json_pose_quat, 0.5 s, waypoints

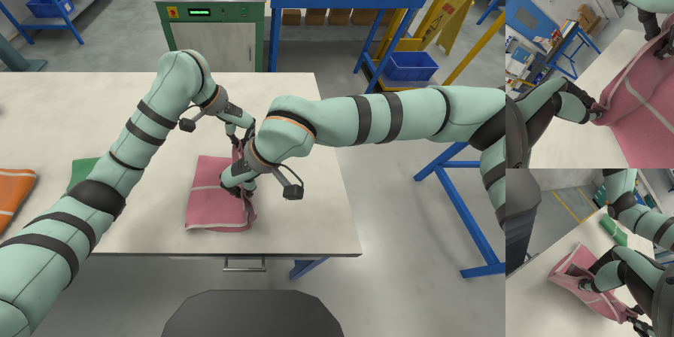R 367 21 906, 0 -12 -99, 1 99 -12, 2, tips 11 27 106, 14 42 105, 1 42 107. L 510 28 908, -1 2 -100, -5 100 2, 1, tips 16 -29 105, 19 -44 106, 4 -41 105. Base. Head 0 46. Camera 166 0 1307, 56 0 -83, 0 -100 0
{"right": {"position": [0.367, 0.021, 0.906], "rotation": [0.001, -0.005, -0.998, 0.062], "gripper": 0.002, "thumb": [0.011, 0.027, 0.106], "index": [0.014, 0.042, 0.105], "middle": [0.001, 0.042, 0.107]}, "left": {"position": [0.510, 0.028, 0.908], "rotation": [0.002, 0.025, -1.000, -0.008], "gripper": 0.001, "thumb": [0.016, -0.029, 0.105], "index": [0.019, -0.044, 0.106], "middle": [0.004, -0.041, 0.105]}, "base": [0.000, 0.000, 0.000], "head": [0.000, 0.798]}

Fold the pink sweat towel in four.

{"right": {"position": [0.366, 0.067, 0.896], "rotation": [0.002, -0.005, -0.985, 0.171], "gripper": 0.000, "thumb": [0.015, 0.051, 0.097], "index": [0.016, 0.031, 0.100], "middle": [0.004, 0.033, 0.102]}, "left": {"position": [0.515, 0.073, 0.898], "rotation": [0.017, -0.083, -0.991, 0.107], "gripper": 0.000, "thumb": [0.014, -0.050, 0.098], "index": [0.016, -0.029, 0.100], "middle": [0.004, -0.037, 0.102]}, "head": [0.000, 0.796]}
